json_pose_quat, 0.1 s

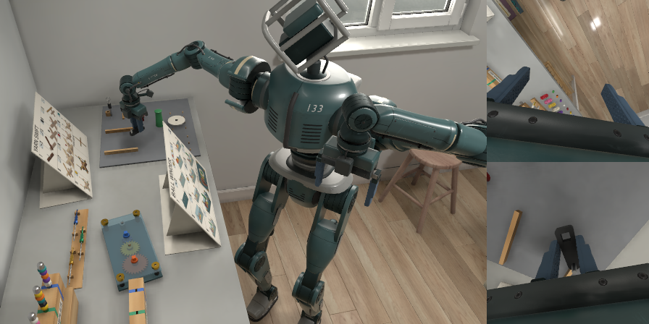R 87 -732 870, -8 -1 -100, 3 100 -1, 25. L 358 260 1249, 0 0 -100, -4 100 0, 110. Base. Camera 1111 490 1932, -65 -43 -63, -57 82 2
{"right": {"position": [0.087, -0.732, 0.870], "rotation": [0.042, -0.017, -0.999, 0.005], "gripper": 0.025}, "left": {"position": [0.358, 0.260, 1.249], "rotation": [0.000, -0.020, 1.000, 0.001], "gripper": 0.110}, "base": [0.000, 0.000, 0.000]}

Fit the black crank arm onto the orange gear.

{"right": {"position": [0.122, -0.709, 0.874], "rotation": [0.042, 0.067, -0.997, 0.008], "gripper": 0.001}}
